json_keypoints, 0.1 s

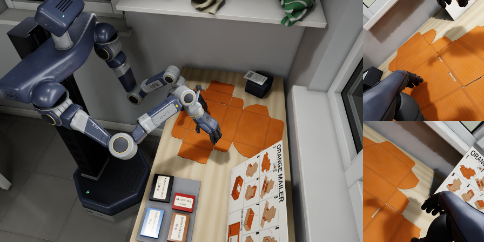R 638 -16 934, -8 1 -100, 99 -7 -8, 62, tips 15 9 124, 21 85 126, 4 85 125, -12 86 122, -28 90 109. L 523 171 845, 0 0 -100, -100 0 0, 96, tips 15 12 123, 21 -106 124, 4 -106 125, -13 -107 122, -28 -104 102. Base. Camera 758 -731 1872, -20 61 -76, 95 30 -1
{"right": {"points": [647.7, -17.2, 1053.6, 597.0, -13.7, 937.5, 678.2, -19.1, 930.6], "thumb": [15.0, 8.5, 124.4], "index": [20.6, 85.3, 125.7], "middle": [4.2, 85.2, 125.3], "ring": [-12.3, 86.5, 121.6], "little": [-28.2, 90.3, 108.9]}, "left": {"points": [523.7, 170.5, 965.4, 465.4, 170.5, 845.5, 581.4, 170.5, 845.2], "thumb": [15.0, 12.0, 123.1], "index": [21.1, -105.7, 124.2], "middle": [4.0, -106.2, 125.3], "ring": [-12.6, -106.9, 121.5], "little": [-28.2, -104.4, 102.2]}, "base": [0.0, 0.0, 0.000]}

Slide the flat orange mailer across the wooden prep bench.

{"right": {"points": [647.9, -17.1, 1043.5, 597.2, -13.6, 927.3, 678.5, -19.1, 920.5], "thumb": [15.2, 8.6, 124.5], "index": [20.6, 85.1, 125.7], "middle": [4.1, 85.1, 125.3], "ring": [-12.3, 86.3, 121.6], "little": [-28.2, 90.5, 109.0]}, "left": {"points": [523.5, 170.5, 955.4, 465.3, 170.5, 835.5, 581.3, 170.5, 835.3]}, "base": [-0.2, 0.1, 0.000]}
